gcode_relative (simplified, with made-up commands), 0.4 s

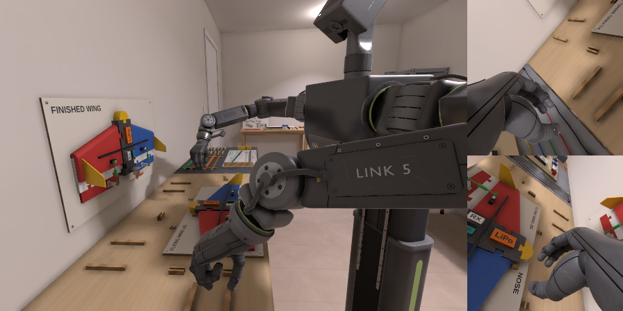R 457 -384 161, -2 2 -100, 52 85 0, 30, tips 13 18 105, 20 60 106, 5 60 105, -8 33 55, -18 32 50. L 462 259 151, 0 0 -100, -90 43 0, 22, tips 13 -22 104, 20 -56 105, 6 -56 105, -8 -34 55, -18 -33 50. Base. Camera 489 564 426, -17 -96 -23, -98 18 -3

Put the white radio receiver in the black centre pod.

T1 G91 G1 X23.3 Y-92.6 Z-0.1 A-0.2 B-0.3 C-12.0 S30.0
T2 G91 G1 X0.0 Y0.0 Z0.0 A0.0 B0.0 C0.0 S21.9
